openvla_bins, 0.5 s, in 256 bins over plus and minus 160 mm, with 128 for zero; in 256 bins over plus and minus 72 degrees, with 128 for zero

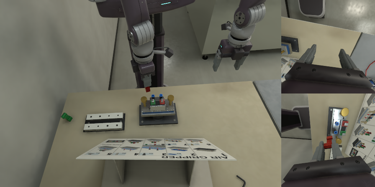R 22 -52 671, 9 58 81, 27 77 -58, 26. L 354 -112 685, 10 58 81, 99 -6 -8, 76. Base. Camera 719, -10 -58 -81

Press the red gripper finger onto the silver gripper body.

168 152 97 131 142 148 1 128 128 128 128 128 128 206 128 128 128
